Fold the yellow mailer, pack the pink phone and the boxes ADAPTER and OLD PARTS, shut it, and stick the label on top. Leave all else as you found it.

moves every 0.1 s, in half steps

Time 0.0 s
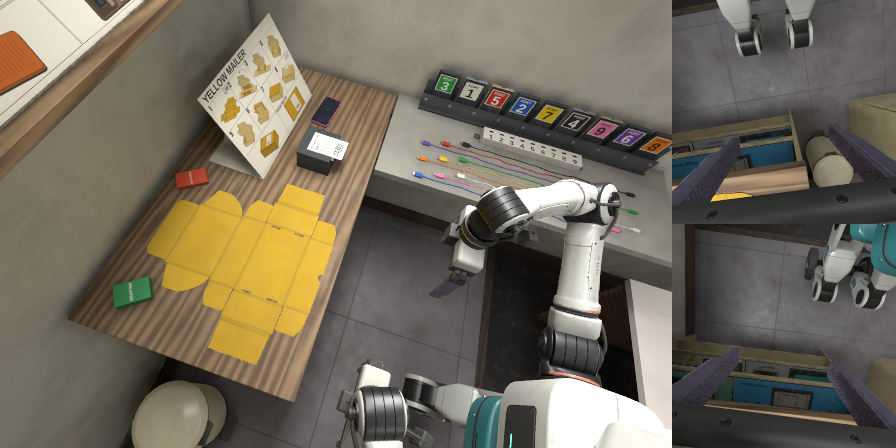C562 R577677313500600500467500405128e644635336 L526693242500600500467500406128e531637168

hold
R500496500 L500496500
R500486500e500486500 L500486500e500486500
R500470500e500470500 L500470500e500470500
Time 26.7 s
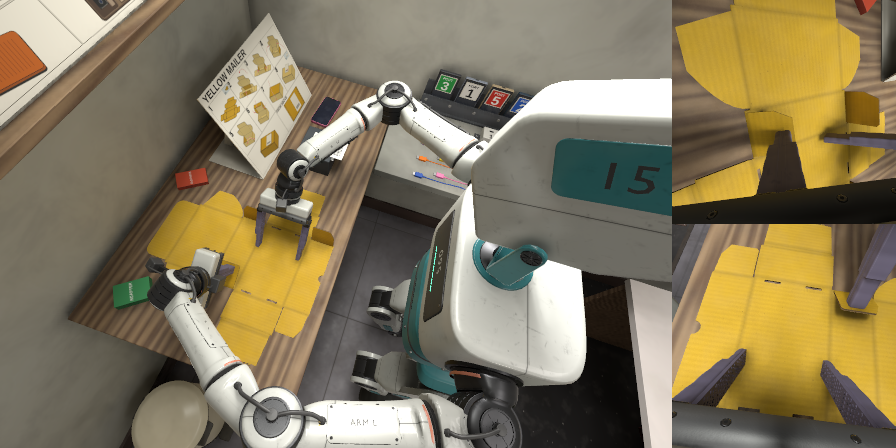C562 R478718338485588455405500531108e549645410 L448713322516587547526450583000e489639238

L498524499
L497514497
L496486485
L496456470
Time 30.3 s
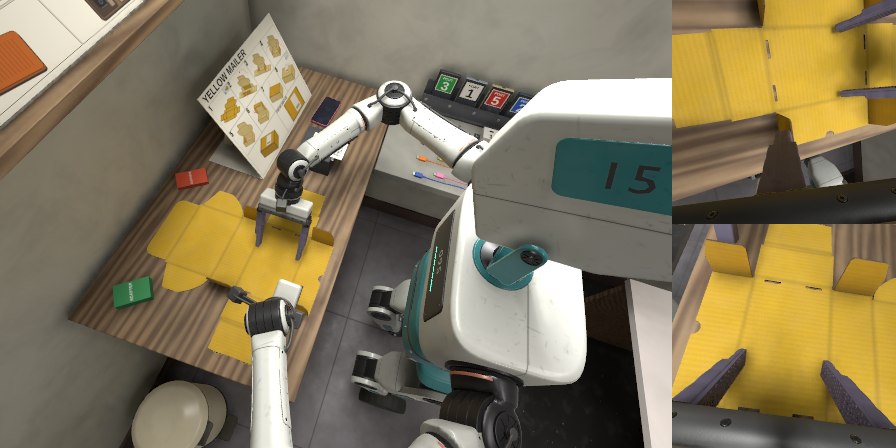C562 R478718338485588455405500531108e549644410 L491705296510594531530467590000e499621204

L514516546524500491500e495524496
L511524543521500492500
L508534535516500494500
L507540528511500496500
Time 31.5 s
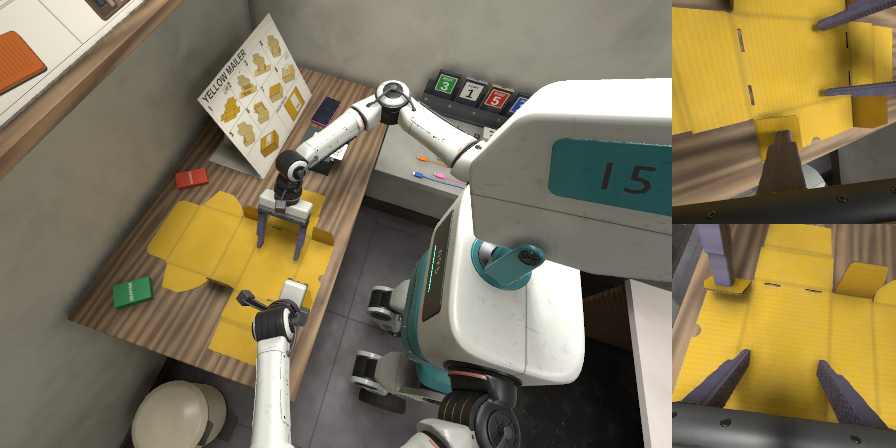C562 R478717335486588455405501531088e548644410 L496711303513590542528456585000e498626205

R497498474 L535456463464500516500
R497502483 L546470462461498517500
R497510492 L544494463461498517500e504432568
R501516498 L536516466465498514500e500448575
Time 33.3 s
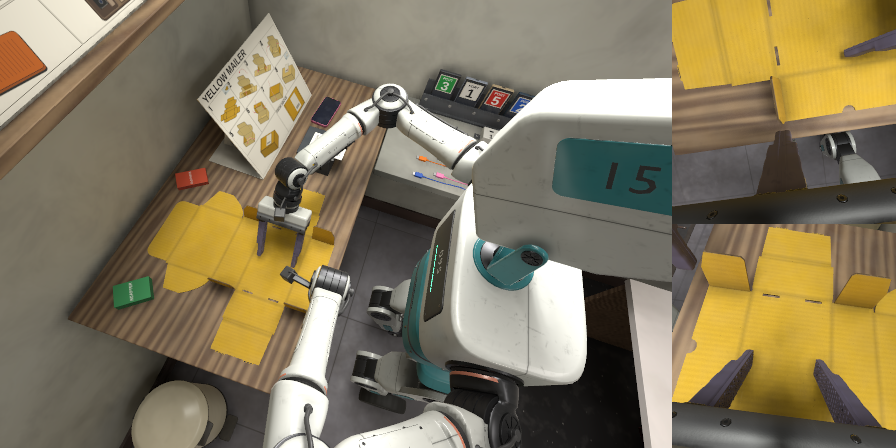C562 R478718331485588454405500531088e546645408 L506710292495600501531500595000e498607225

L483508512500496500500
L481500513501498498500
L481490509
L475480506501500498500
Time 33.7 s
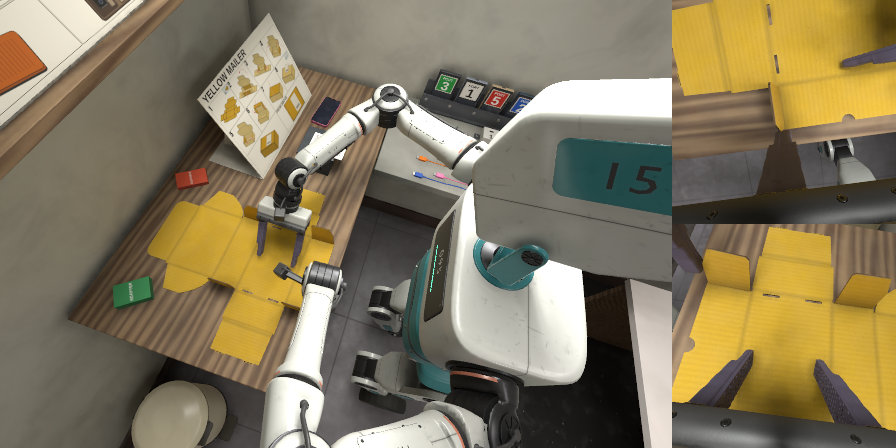C562 R478718331485588454405500531088e546645408 L503709294496600501530500595000e497608226

L467472509
L460470515498500499500
L453474516498500499500
L449480516501500498500
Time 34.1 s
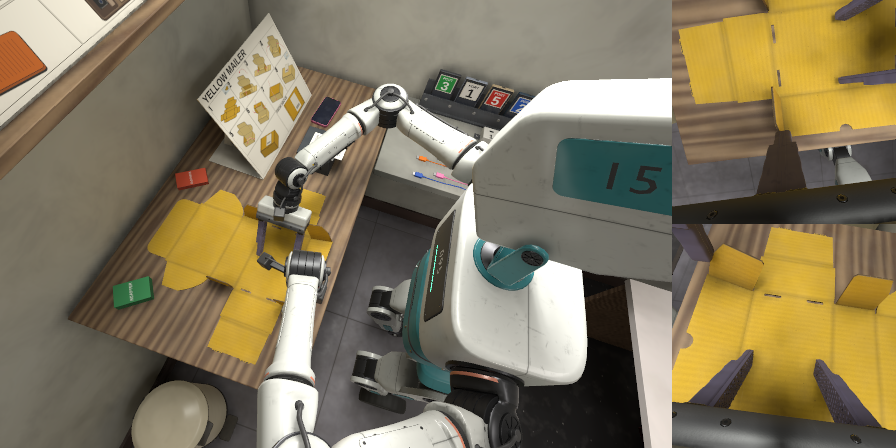C562 R477718331484588454405500532088e546645408 L497703296498600500530501595000e498608226

L446488517
L441498517500500500500
L444506516
L449516514500500500500
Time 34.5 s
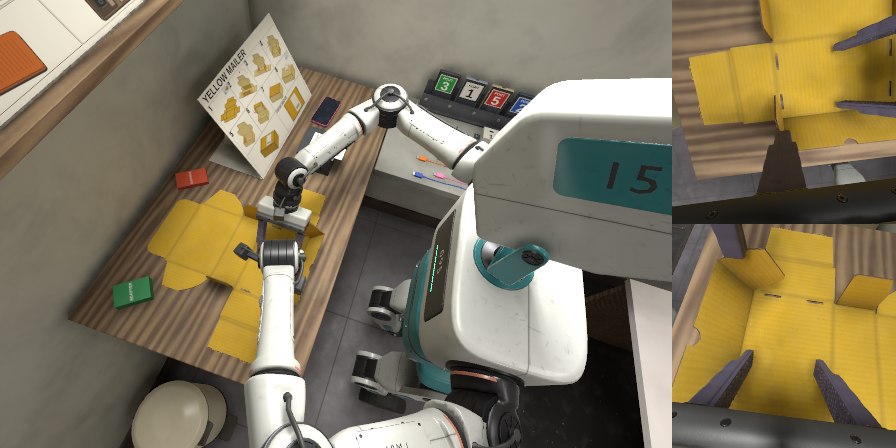C562 R477718331484588454405500532088e546645407 L486700300499600500529500596000e496610228

L457520511
L471524506499500497500
L482520501
L495500497
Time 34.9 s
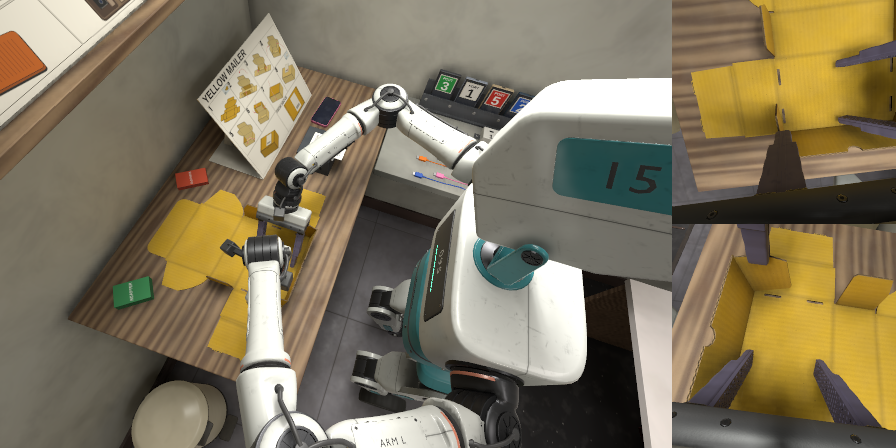C562 R477718331485588454405500532088e546645408 L481701301500600500529500596000e495612231

L495482497498502499530
L459480512501502503500e503492512
L425492525502500505500
L412518528502500505500
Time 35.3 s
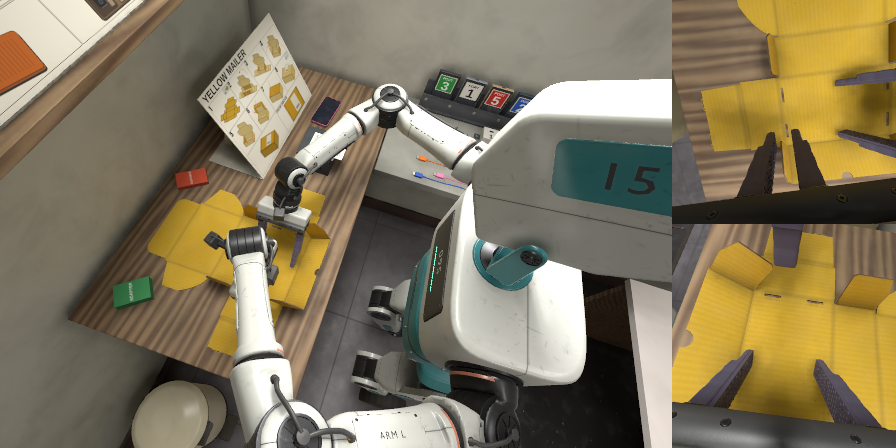C562 R477718331485588454405500532088e546645408 L473697303498600501530500596023e495612233

L412542528502500505500
L413554526502500505500
L412556528501500507500
L414554529503500508500
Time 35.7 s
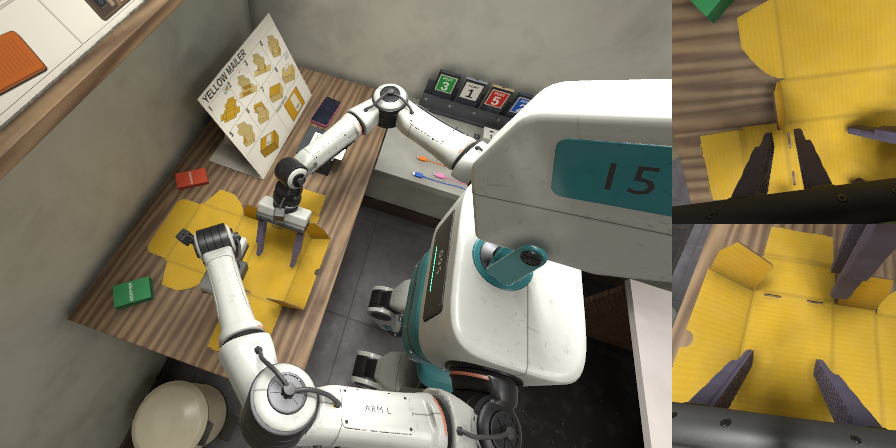C562 R477718331485588455405500532088e546645408 L452709310494600502530500596030e492622244

L417548528503500508500
L433538522
L452528518502500505500
L473516510
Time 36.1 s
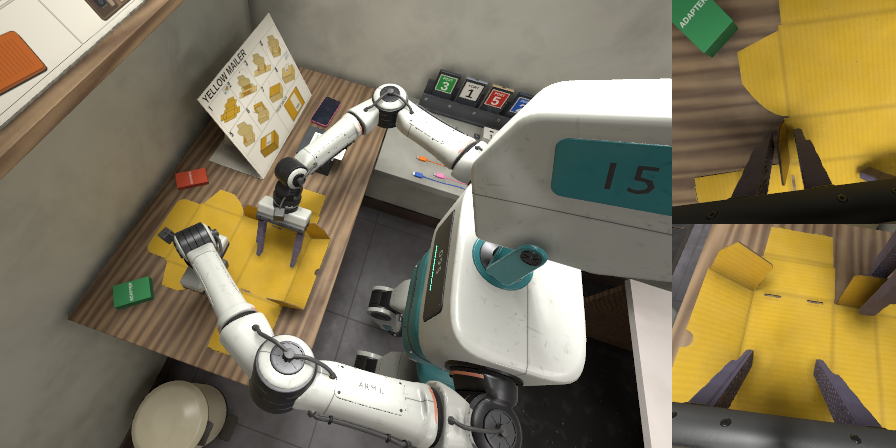C562 R477718331485588454405500532088e546645408 L440716314491600503529500596030e492632254

hold
hold
L496502498500500500495
hold
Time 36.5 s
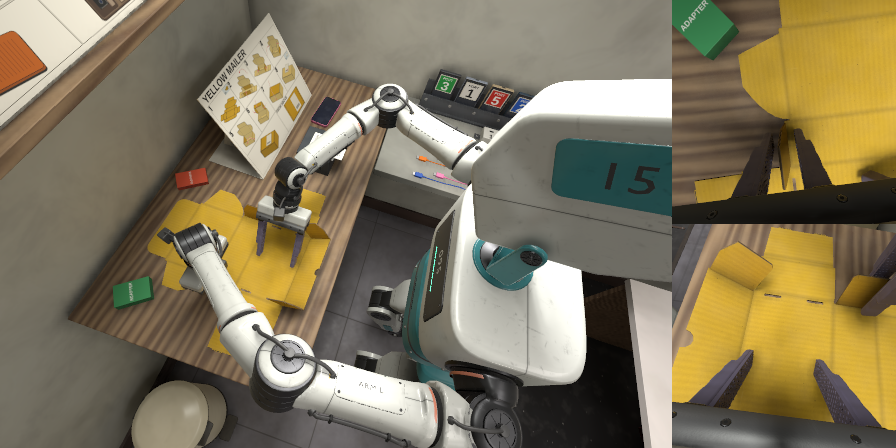C562 R477718331485588454405500532088e546645408 L439716314490599503529500596030e492633255

L497504501500500500495
hold
L499504502500500500495
hold
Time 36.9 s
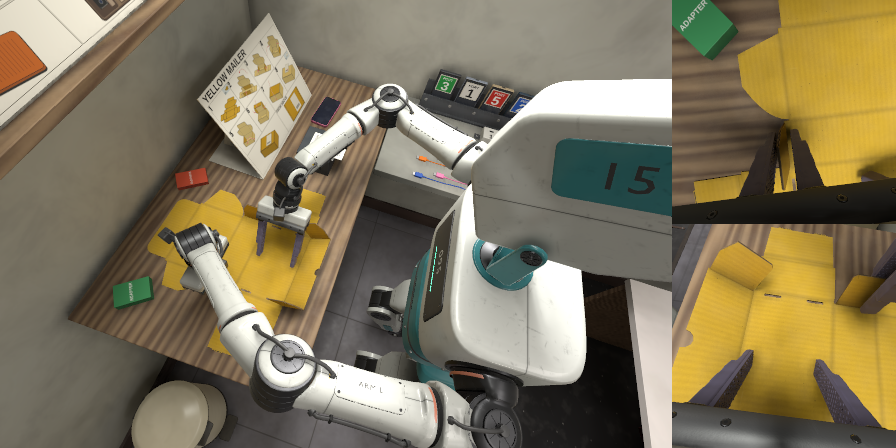C562 R477718331485588454405500532088e546645408 L439716314490599503530500596020e492633255

L496502500500500500495
hold
L498502499500500500495
hold
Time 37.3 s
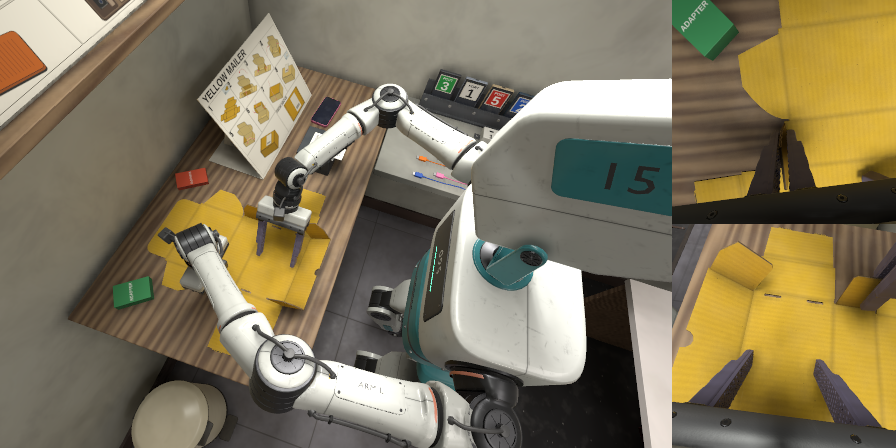C562 R477718331485588454405500532088e546645408 L439716314489599503530500596010e492633254

L497502501500500500497
hold
L496502498498500499497
hold
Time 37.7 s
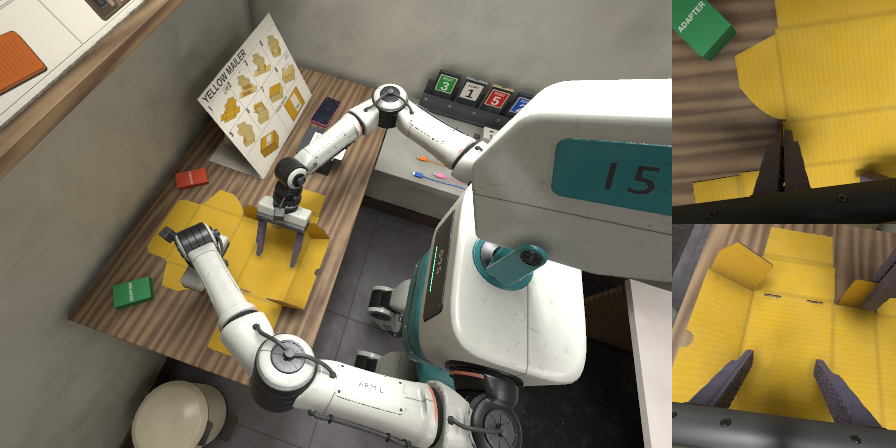C562 R477718331485588454405500532088e546645408 L439716314490599503530500595003e492633255

L495500496
L501492494502498505500
L506480492503498512500
L518468489506498520504
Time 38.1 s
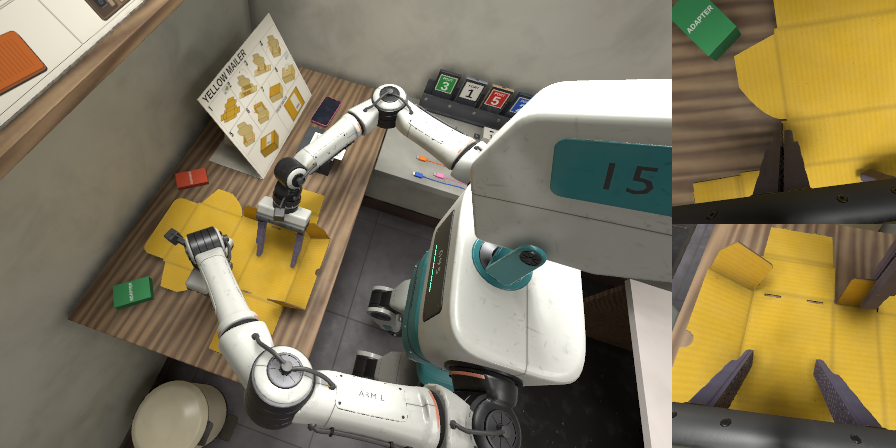C562 R478718331485588454405500530088e546645408 L440714313482598506530500596003e491629250

L529460489507500523500e508428444
L543456489507500523500
L550464488507500523504
L550486488509502524500e513460462
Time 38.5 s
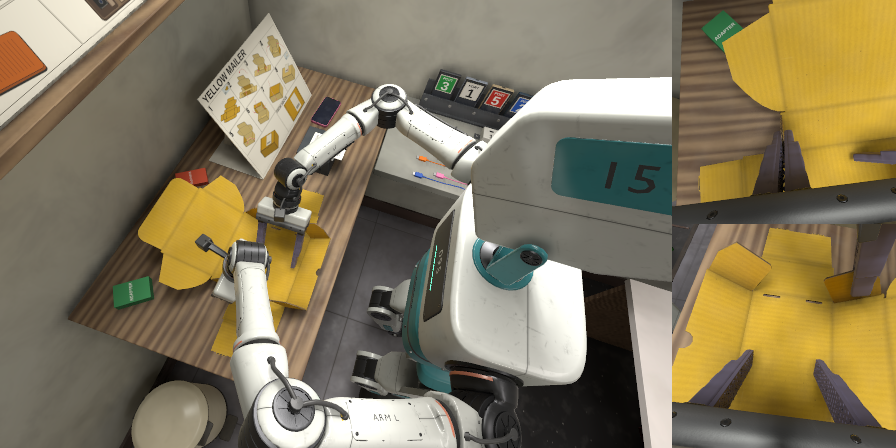C562 R478718331486587454404500529088e546645407 L449707310461591511529500596003e494614239

L552494487507502523500e506486463
L556506488507502523500e497512468
L551516490508504521500e493524477
L543522493504504515500e493518490
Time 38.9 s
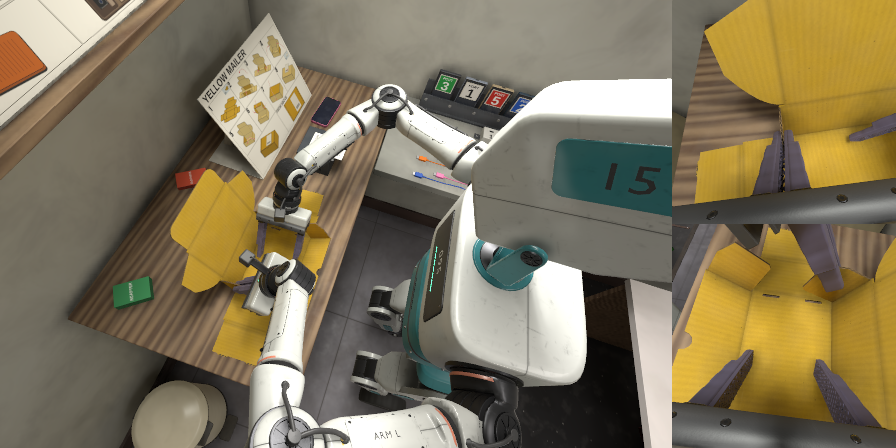C562 R478718331486588454404500529088e546645407 L457708307443580517529500596003e494614232

L532522497503504508500e496516505
L522518501e497510505
L512512503499502497500e498506504
Le499502502
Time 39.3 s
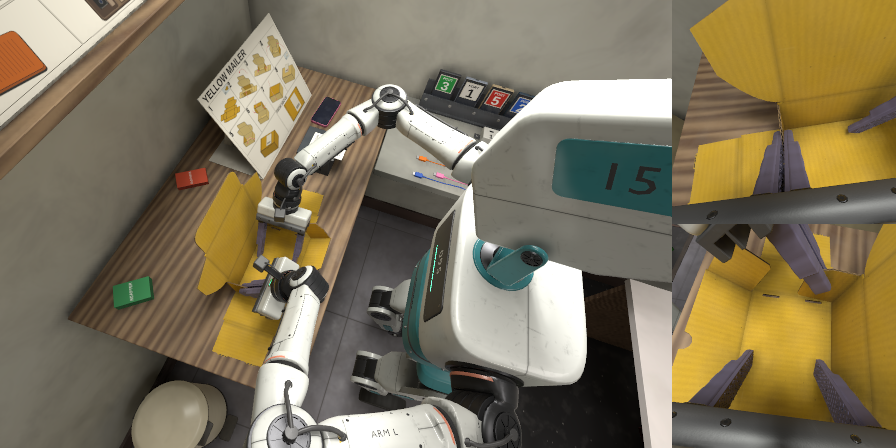C562 R478718331486587454404500529088e546645407 L460709307440578518528500596003e493616232

L507508503
hold
L507508503500504496490
L513514501
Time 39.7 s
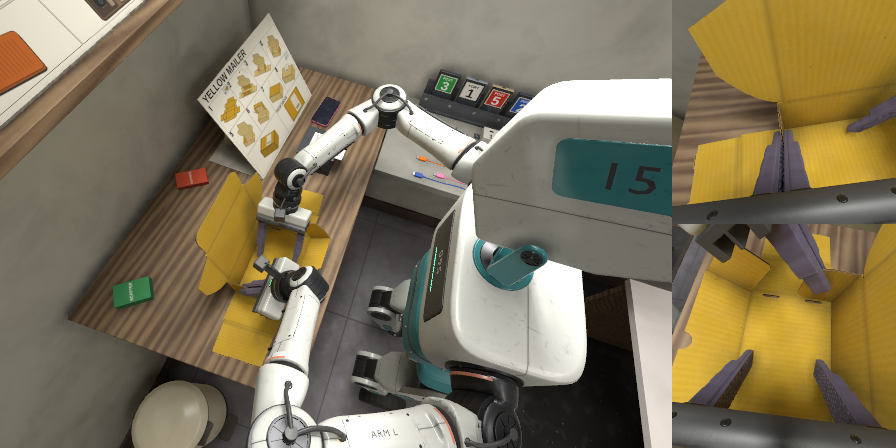C562 R478718331486587454404500529088e546645407 L460709307440578518529500596003e493616232

R501526507503504497512 L518518499
R503508517507504499500 L517518501
R506484529509504500500
R509450542510502502500
